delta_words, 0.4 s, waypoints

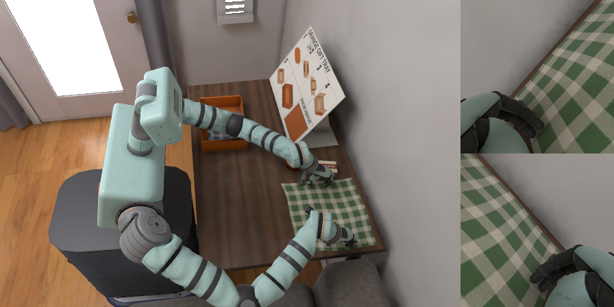R 334 1050 442, 1 100 0, 99 -1 12, 45, tips 13 11 105, 18 68 105, 3 69 105. L 309 1051 663, 1 100 0, -99 1 -11, 46, tips 13 -11 104, 18 -69 105, 3 -69 105. Base. Camera 1063, -1 79 61, 100 1 0

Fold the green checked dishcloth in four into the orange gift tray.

R right 1 down 5 tipaway 0 close 13t501512498i499492499m500496499 L right 1 down 5 away 1 tipaway 0 close 14t501486499i499509500m500504500 B500500500
